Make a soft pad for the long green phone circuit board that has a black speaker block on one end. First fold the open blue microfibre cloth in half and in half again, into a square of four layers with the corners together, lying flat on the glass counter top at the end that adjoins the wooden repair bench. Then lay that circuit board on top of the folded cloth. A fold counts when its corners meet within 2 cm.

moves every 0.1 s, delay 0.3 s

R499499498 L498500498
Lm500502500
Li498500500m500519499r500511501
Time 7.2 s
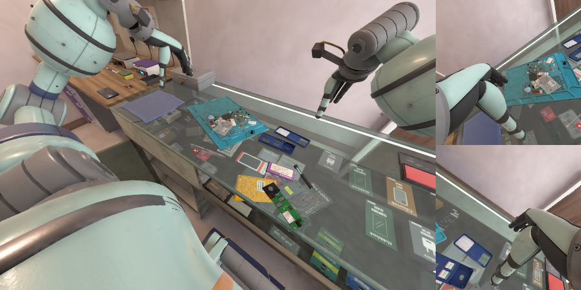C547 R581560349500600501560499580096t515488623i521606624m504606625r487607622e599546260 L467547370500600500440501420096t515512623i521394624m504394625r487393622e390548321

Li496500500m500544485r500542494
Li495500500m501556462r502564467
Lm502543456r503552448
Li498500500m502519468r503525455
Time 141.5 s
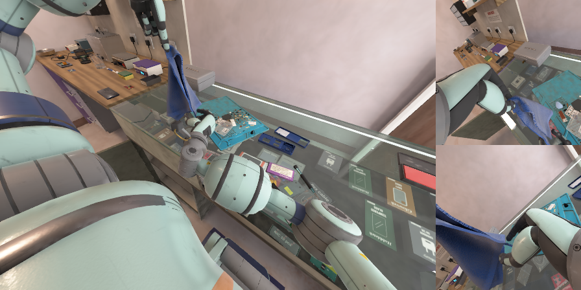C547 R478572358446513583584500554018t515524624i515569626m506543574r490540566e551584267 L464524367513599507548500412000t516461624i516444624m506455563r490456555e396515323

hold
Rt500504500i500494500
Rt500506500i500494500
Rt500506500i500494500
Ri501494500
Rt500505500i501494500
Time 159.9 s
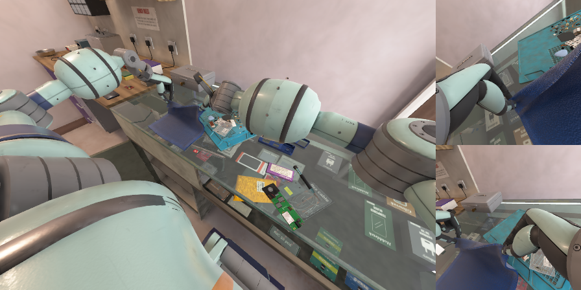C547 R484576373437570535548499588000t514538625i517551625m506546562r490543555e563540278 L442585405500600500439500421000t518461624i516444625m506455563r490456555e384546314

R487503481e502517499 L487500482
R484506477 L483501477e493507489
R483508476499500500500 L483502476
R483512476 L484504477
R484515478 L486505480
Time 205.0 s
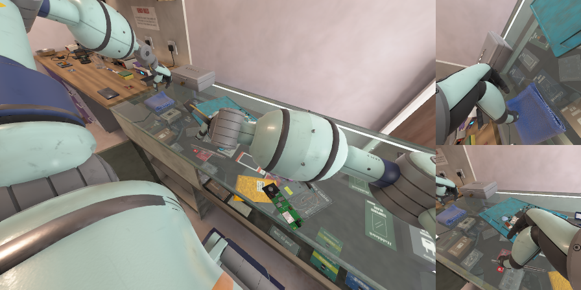C547 R486579342443576531548500588026t515518624i515575625m506544575r490540566e576552273 L430580427460589520439490421027t515482624i515423626m507456574r490460566e413497326

L484518501505501496500
L482524502505502496500
L484524502505502496500
L491521500
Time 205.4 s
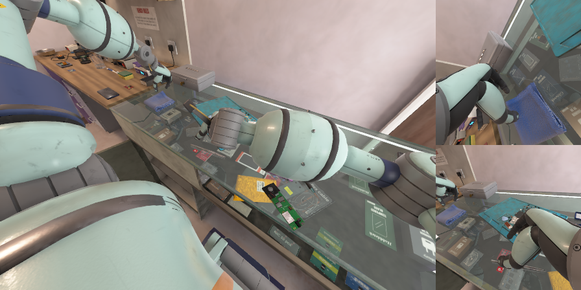C547 R486579342443576531548500588026t515518624i515575625m506544575r490540566e576552273 L428583427461590522439493421027t515482624i515423626m507456574r490460566e409500326

L496516498
L499508497
hold
hold
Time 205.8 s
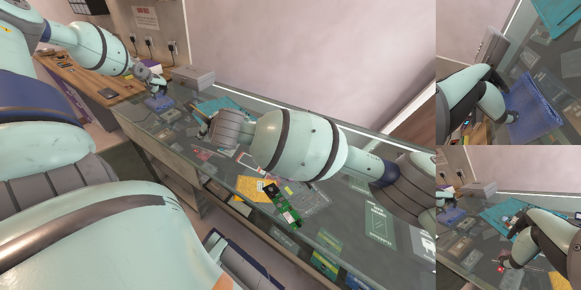C547 R486579342443576531548500588026t515518624i515575625m506544575r490540566e576552273 L424593429466590527437500422027t515482624i515423626m507456574r490460566e406507327

hold
L500499498501501500500t500503500i500498500
L501501498
L500503498500501500500
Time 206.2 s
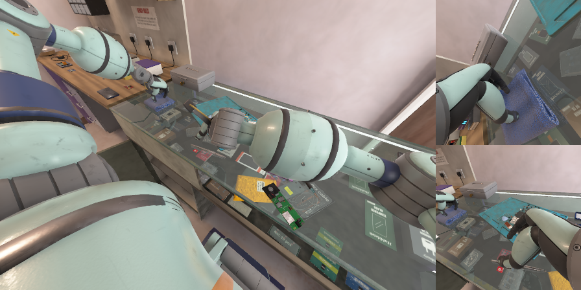C547 R486579342443576531548500588026t515518624i515575625m506544575r490540566e576552273 L423595429466590527437500422027t515482624i515423626m507456574r490460566e406508328

L500502498
L499503497
L499503497
L499503497
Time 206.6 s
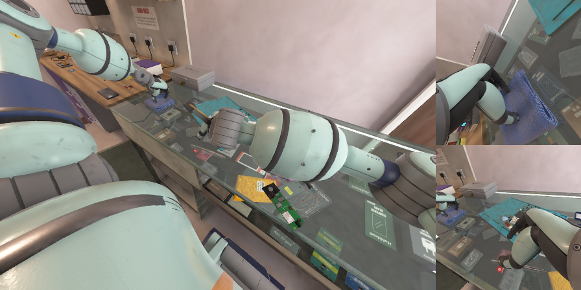C547 R486579342443576531548500588026t515518624i515575625m506544575r490540566e576552273 L424596429467590528436500423031t515485624i515422626m507456574r490460566e405509328

L499498497
hold
Lt501500500
hold
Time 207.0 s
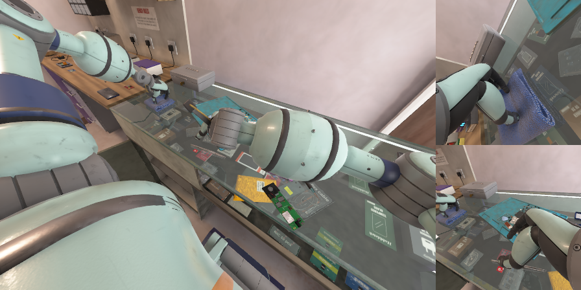C547 R486579342443576531548500588026t515518624i515575625m506544575r490540566e576552273 L424597429466590528436500423030t515484624i515422626m507456574r490460566e406509328

hold
Lt501501500i500499499
hold
L499500497t501502500
L498500496t501503500i500497500
L494500493500499500500t501504500
L489499489i500497501
L487499487500499500500
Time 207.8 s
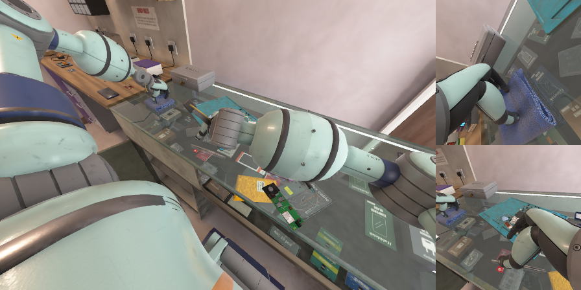C547 R486579342443576531548500588026t515518624i515575625m506544575r490540566e576552273 L424597429467590528436500423031t515485624i515421625m507456574r490460566e405509328

L486500486500498500500i500498501
L486499487t500503500
L486499487500499500500
L486500488500499500500
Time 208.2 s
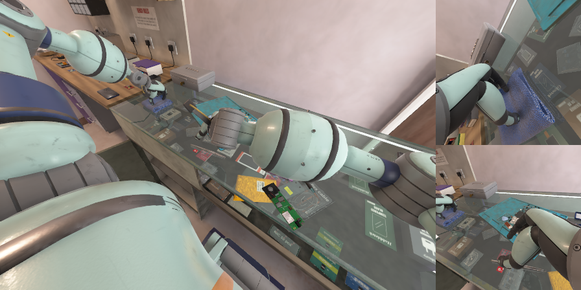C547 R486579342443576531548500588026t515518624i515575625m506544575r490540566e576552273 L419598425466590527437500422034t515486624i515419625m507456574r490460566e404506326

L488500489500499500500t500503501
L493500493i500500499
hold
L499500498
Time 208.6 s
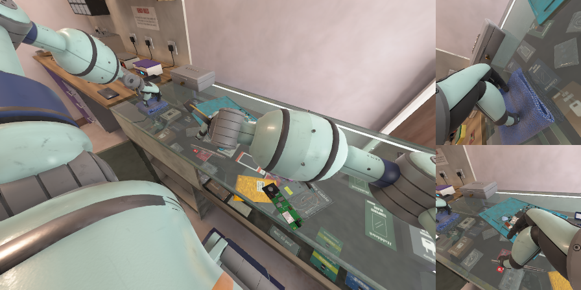C547 R486579342443576531548500588026t515518624i515575625m506544575r490540566e576552273 L414597421466590527439501421034t515487624i515419626m507456574r490460566e402504322

Lt501502500
L499499498t501504500i501497501
L499497498t501505500i501496501
L499493498
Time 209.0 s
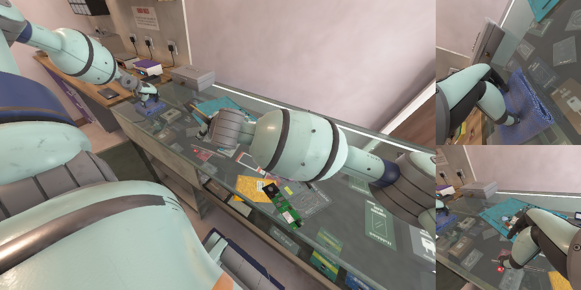C547 R486579342443576531548500588026t515518624i515575625m506544575r490540566e576552273 L413597420466590527439501421035t515488625i515420625m507456574r490460566e402504322

L500485498t501508499i500493500
L501477497
L502470493500502497500i500494500e488503490
L504468488499505494500t500501500i500498500e478511484
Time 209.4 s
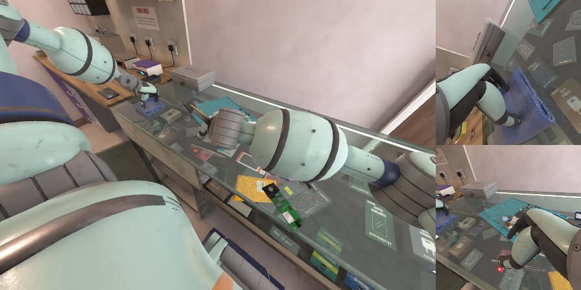C547 R486579342443576531548500588026t515518624i515575625m506544575r490540566e576552273 L413596419466590527439500421040t515491625i516416626m507456574r490460566e400503320

L506471483498508492500t499500500e475516482
L507475481498509490500e478518485
L506480484499508491500
L505486489499506494500
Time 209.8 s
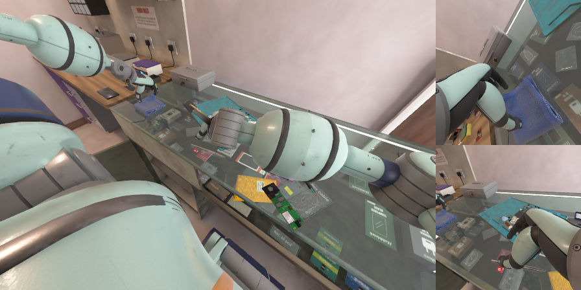C547 R486579342443576531548500588026t515518624i515575625m506544575r490540566e576552273 L415584416473592527436503424048t516496624i515410626m507456574r490460566e390504311

L502492494
hold
hold
hold
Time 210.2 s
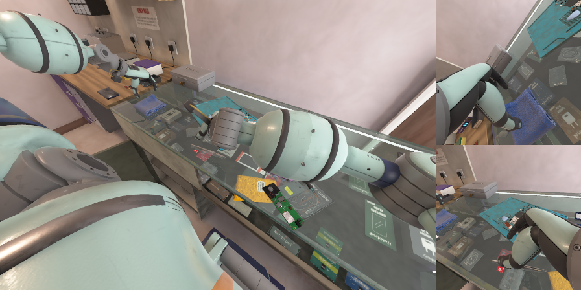C547 R486579342443576531548500588026t515518624i515575625m506544575r490540566e576552273 L418577411486595528429510430048t515496624i515411626m507456574r490460566e384508305

hold
hold
L498499498
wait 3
R500498499 L499498498
R500493499e504496498 L499493498e505498511
R499487499e503489498 L499486498e505491511
R499480498e503483498 L498480498e505485511
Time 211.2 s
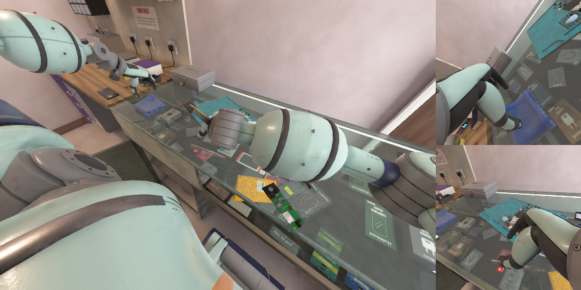C547 R486579342443576531548500588026t515518624i515575625m506544575r490540566e576552273 L418577410486595527429509430048t515496624i515411626m507456574r490460566e384508304

R499476498e503481498 L498476498e505483510
R499475499e503480499 L499474498e505482510
R499476499e503481499 L499475498e505483510
R499479499e504483498 L499479498e505485511
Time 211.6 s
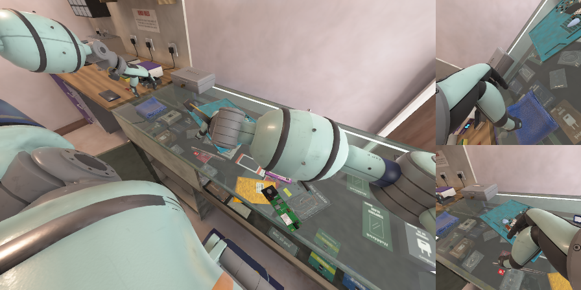C547 R486578342443576531548500588026t515518624i515575625m506544575r490540566e576550273 L418576410486595527429509430048t515496624i515411626m507456574r490460566e384507304

R499482499e504485498 L499482499e505486512
R499481499e504484498 L499481498e505485512
R499480499e504482498 L498479498e505484511
R499479498e504482498 L498479498e505484511
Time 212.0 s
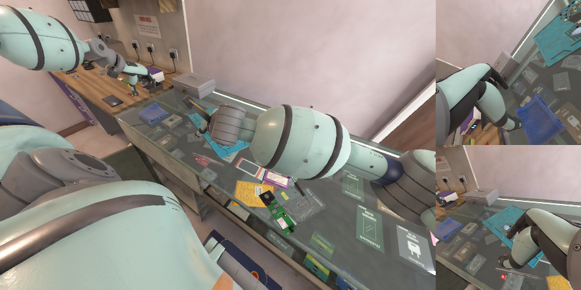C547 R486577342443576531548500588026t515518624i515575625m506544575r490540566e576550273 L418574410486595527429509430048t515496624i515411626m507456574r490460566e384507304

R499480498e504483498 L499479498e505484512
R499479499e504482498 L499479498e505483512
R499478499e504481498 L499478498e505482512
R499478499e504480498 L499478498e505482512
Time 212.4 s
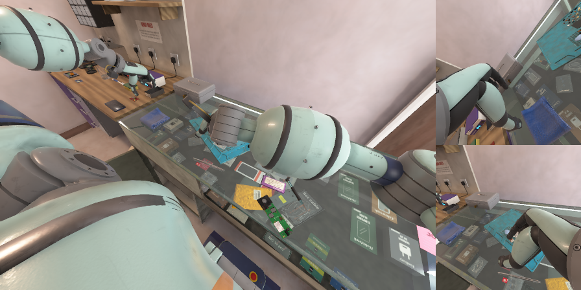C547 R486577342443576531548500588026t515518624i515575625m506544575r490540566e576550273 L417575410486595527429509430048t515496624i515411626m507456574r490460566e384507303

R499480498e504481498 L499479498e505483512
R499485498e504484497 L498484498e506485513
R499491499e504491497 L498491498e506491513
hold
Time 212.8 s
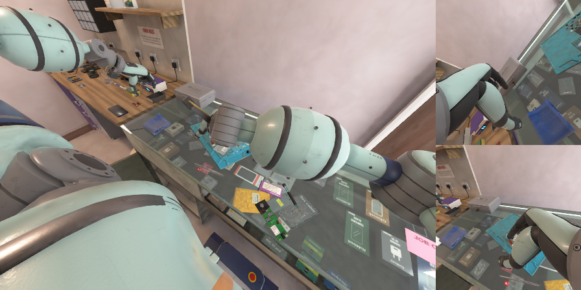C547 R486577342443576531548500588026t515518624i515575625m506544575r490540566e576550273 L417575410486595527429509430048t515496624i515411626m507456574r490460566e384507303

hold
hold
L499497498
hold
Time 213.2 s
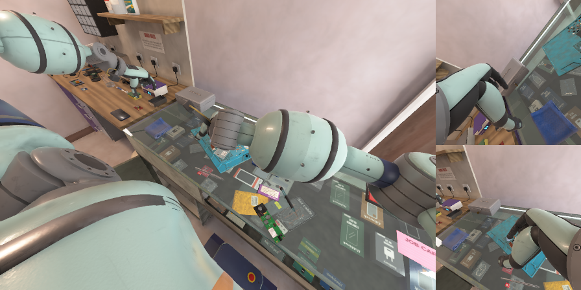C547 R486580342443576531548500588026t515518624i515575625m506544575r490540566e576553272 L417577410486595527429509430048t515496624i515411626m507456574r490460566e384509304

hold
Lt500503501i500496500
Lt500508501i500491500
Lt500513500i500486499
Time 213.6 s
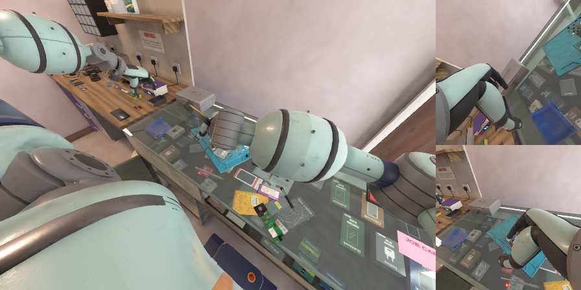C547 R486579342443576531548500588026t515518624i515575625m506544575r490540566e576552272 L417577410486595527429509430048t515496624i515411626m507456574r490460566e384508304

Lt500513498i500488498
hold
hold
hold
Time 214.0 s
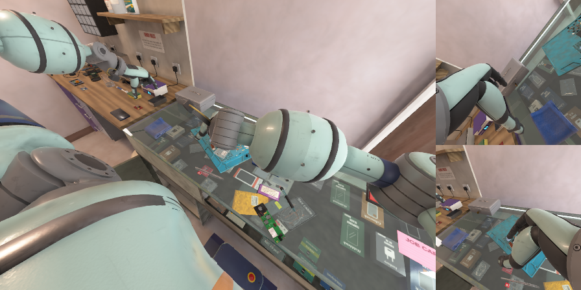C547 R486579342443576531548500588026t515518624i515575625m506544575r490540566e576552272 L417577410486595527429509430067t515509624i515397624m507456574r490460566e384508304

hold
hold
Le502511511
Le499517510
R499499498 Le499518510
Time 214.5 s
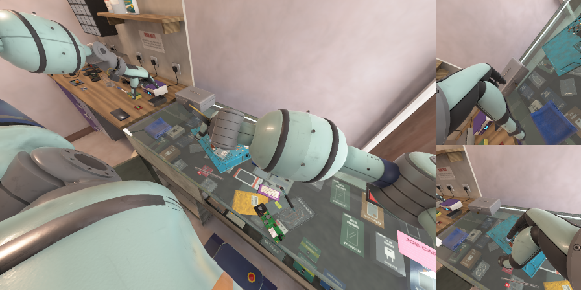C547 R486579342443576531548500588026t515518624i515575625m506544575r490540566e576552272 L417577410486595527429509430072t515512623i515394624m507456574r490460566e384508304

Le499518510
Rt500501500 Lt500497501e500517511
R506500495500500499500i500499500 L505502495500501500500t500491501i500504501
R516501489499501498500t500506499i500495499m500500499r500500499 L513506489499502500500t500488502i500507502
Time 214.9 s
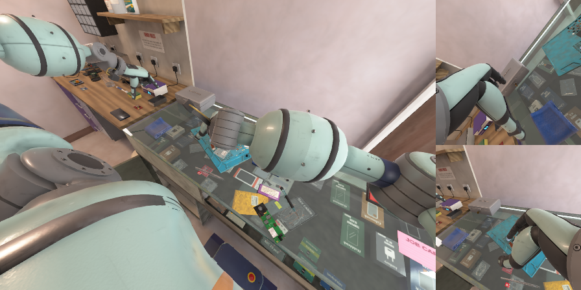C547 R486579342443576531548500588026t515518624i515575625m506544575r490540566e576552272 L417577410486595527429510430072t515512623i515394624m507456574r490460566e381513303

R528501481498501497500t500502500i500498500m500500499r500501500 L523510482t500487501i500509502
R537500475497501495500t500503500i500497500r500500499e537495482 L532514477499502500500t500490498i500510501
R543501472496501494500t501507499i501493499m500500498r500500498e540492478 L538517474498503500500t500490491i500511497e510498515
R544501471496501494500t500501500i500499500m500500501r500499500e540493475 L539518473497504500500t500490487i500510493
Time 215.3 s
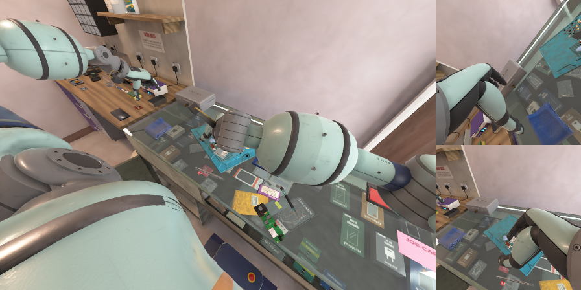C547 R493580337446578530549500587021t515522624i515572625m506544574r490540566e582552269 L423580406486595527428509431058t515501625i515401625m507456574r490460566e382512302

R543502471496501494500t500498500i500501500r500500501e539495472 L538518473498504500500t501492486i500509489
R543502471496501494500i499504501e539494469 L538519473498503500500t500496491i499504492
R544502471495502494500e537495467 L538519473497503500500t500498495i500503492
R544502471495502494500e535494465 L538518473497503500500i500502496
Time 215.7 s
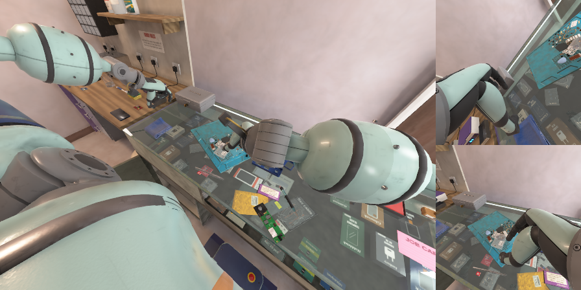C547 R512581326453584527550500587018t515524624i516570625m506543574r490540565e598549260 L440588395487596524425506434037t515487613i515415619m507456574r490460566e385507305

R544501471496501494500e534494461 L538518473498502500500i501503495
R543502472496501494500e533495458 L538519472498502500500
R543501472496501494500e530495456 L538518473499503500500
R543502471496501494500e527495454 L537518473499503500500
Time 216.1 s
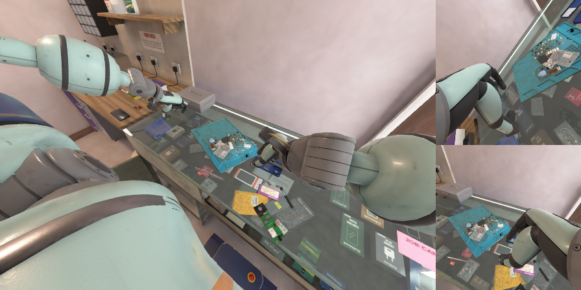C547 R533582313461589523552501585021t515521624i515573626m506543574r490540566e612545246 L457597384488597520422503437033t515485608i515420611m507456574r490460566e386511310

R544503471496501494500e525496451 L537519470498503500500
R543501472496502495500e519495452 L535516469498503500500
R543501472496502495500e517495450 L534514467497503499500
R543501472496501494500 L533512465497503498500
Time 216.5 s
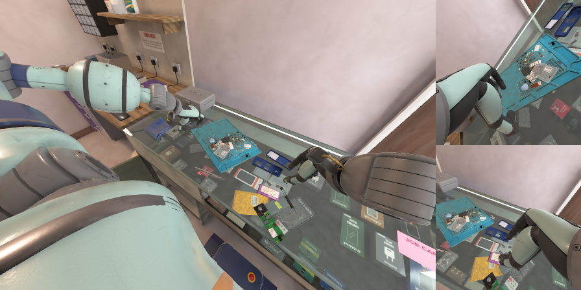C547 R553583301469593519554501584021t515521624i515573626m506543574r490540566e624542226 L475605372488598518419501441032t515485608i516421609m507456574r490460566e387528317

R543504470495501494500 L532513461497504498500
R544500471496501494500 L531507461498504498500
R544501472496501494500 L530508459497504498500
R544502472496502494500e500497453 L529508459497504498500
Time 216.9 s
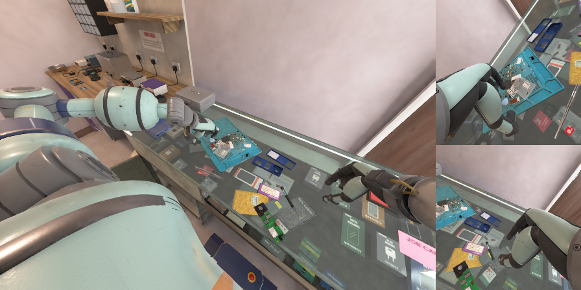C547 R573584289477596514556501583021t515521624i515573626m506543574r490540566e630539203 L490610357491599514417500445032t515485608i516421609m507456574r490460566e391552322

R544502472496502494500 L529508459497504498500
R543502472497501495500 L529507459497504498500
R544504471496501495500 L529509458497504498500
R544502471496502494500 L529508459497503498500
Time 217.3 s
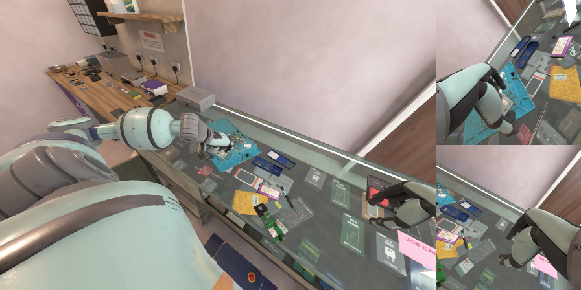C547 R593586277486599509558501582021t515521624i515573626m506543574r490540566e629539180 L504615340494599510414500450032t515485608i516421609m507456574r490460566e401573323

R543502472497502494500 L530508459497503498500
R542502473497501494500 L530508459497504498500
R535502477497501495500 L529508460497504498500
R525501483497501497500 L527508462497504498500
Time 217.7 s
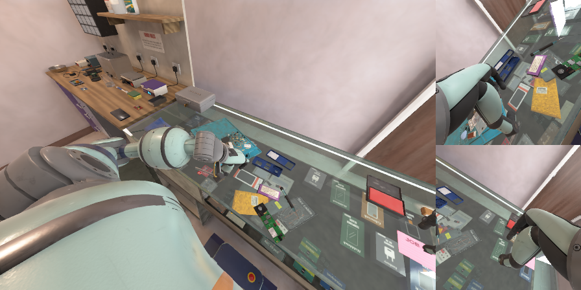C547 R612587265494600504560500580021t515521624i515573626m506543574r490540566e624539160 L517618322497600505411500454032t515485608i516421609m507456574r490460566e417591322

R514500490 L522506469497503499500
R504499496500500499500 L516504478498502499500
L509502486
L503501493
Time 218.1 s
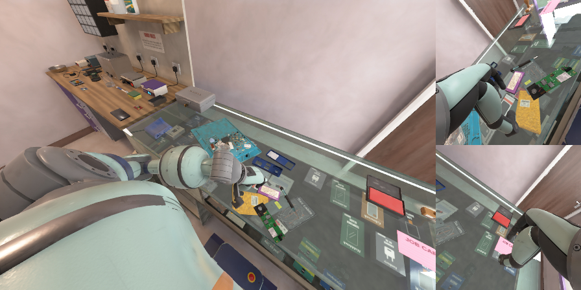C547 R624588257499600500560500580021t515521624i515573626m506543574r490540566e620540152 L529622307500600501409500459032t515485608i516421609m507456574r490460566e432603317

R499499499
hold
hold
hold
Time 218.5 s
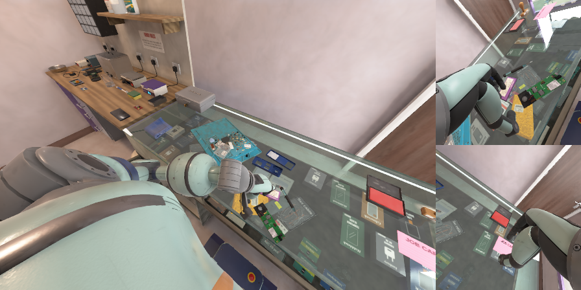C547 R625588257500600500560500580021t515521624i515573626m506543574r490540566e620540152 L532623303500600500408500460032t515485608i516421609m507456574r490460566e435606316

L499500499
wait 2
L501501498
L506507494
L512514488
L517521482500499500500
L520524480
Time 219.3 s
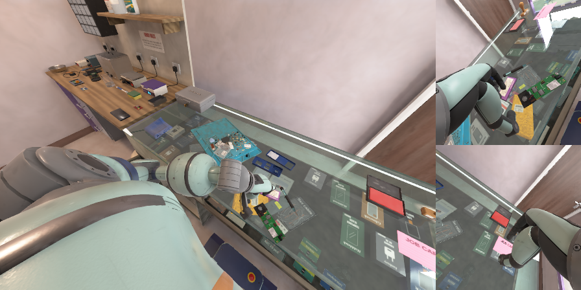C547 R625588257500600500560500580021t515521624i515573626m506543574r490540566e620540152 L532623303500600500408501460032t515485608i516421609m507456574r490460566e436606315

L518524482500499500500
L514522485
L508519491
L502515496
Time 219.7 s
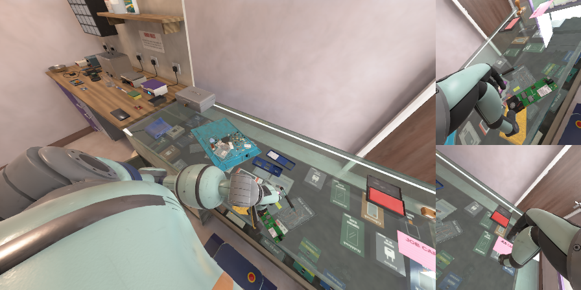C547 R625588257500600500560500580021t515521624i515573626m506543574r490540566e620540152 L540633296500600500409500459032t515485608i516421609m507456574r490460566e443613308

L500509498
L499503499
hold
hold
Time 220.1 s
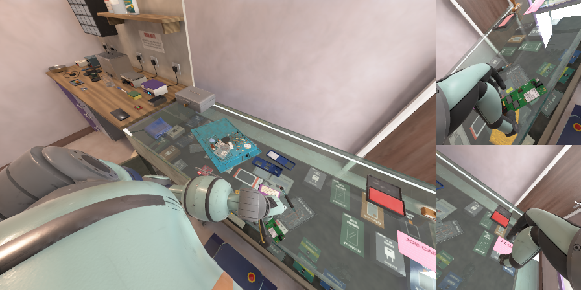C547 R625588257500600500560500580021t515521624i515573626m506543574r490540566e620540152 L543641293500600500409500458032t515485608i516421609m507456574r490460566e443614305

hold
L499501499500499500500
L499503498
L499504498
L499505499
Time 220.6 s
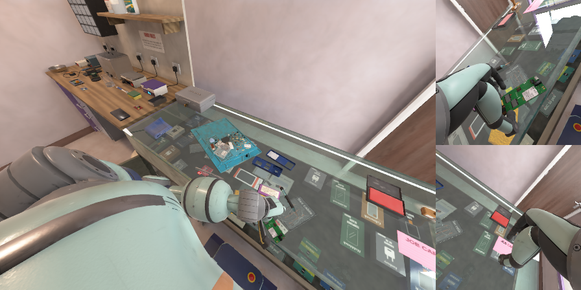C547 R625588257500600500560500580021t515521624i515573626m506543574r490540566e620540152 L543641293500600500409500458032t515485608i516421609m507456574r490460566e443615305

L499505499
L499499499
hold
hold
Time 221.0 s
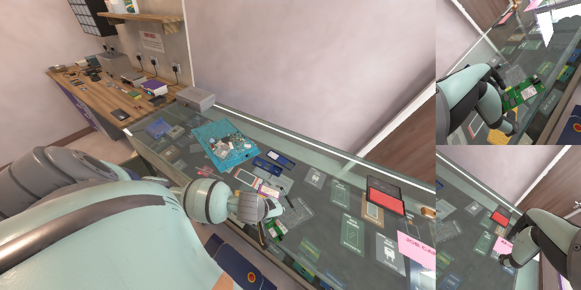C547 R625588257500600500560500580021t515521624i515573626m506543574r490540566e620540152 L543643293501600500409501458032t515485608i516421609m507456574r490460566e443615304

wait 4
L500500499
L500501499
hold
L499501498i500500499
Lt501496499i500503499
